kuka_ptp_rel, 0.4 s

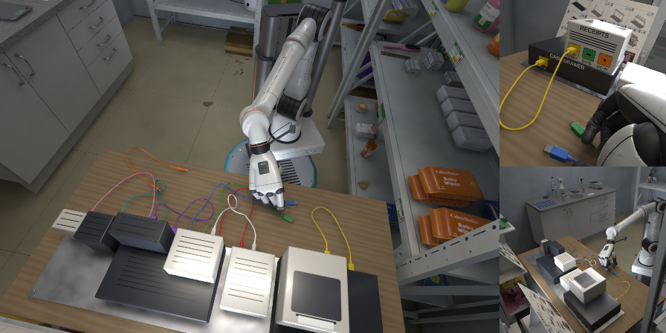R joints 45 -9 127 43 53 -72, 498 -185 30, 19 35 -92, 96 -28 9, 12, tips 24 43 155, 26 93 157, 4 60 103, -14 57 94, -31 55 84. Torso joints 284. Base. Camera 854 -434 810, -54 18 -82, 24 97 5

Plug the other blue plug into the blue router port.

PTP_REL {A1 -4.02, A2 0.66, A3 3.24, A4 5.73, A5 -5.47, A6 -0.75}
GRIP(11.8)
